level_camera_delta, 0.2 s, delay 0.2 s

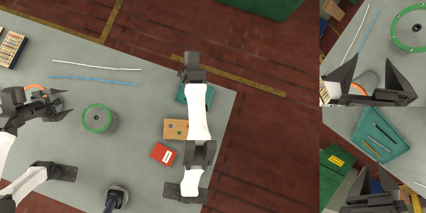R 164 900 263, 15 94 31, -83 29 -47, 22. L -369 820 181, 41 80 44, 19 40 -90, 75. Camera 997, 0 98 19, 100 0 0

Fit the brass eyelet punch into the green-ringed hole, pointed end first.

R498516514486477484500
